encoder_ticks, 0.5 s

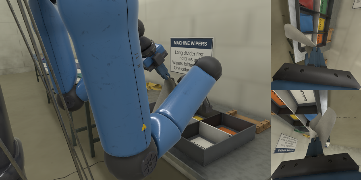R joints -16 1 115 40 -82 -71, 472 41 262, 27 74 -62, -95 8 -31, 3. L joints -25 -1 141 -16 -105 -79, 454 109 341, 61 1 -79, 79 -8 61, 2. Torso joints 816. Base. Camera -21 -483 512, 47 83 -29, 86 -51 -5
1870,2058,3354,2503,1116,1239,3,1766,2036,3658,1863,855,1149,2,816,0,0,2048

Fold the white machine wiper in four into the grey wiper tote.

1792,2038,3496,2258,1056,1314,0,1869,1994,3688,2051,920,1124,0,816,0,0,2048
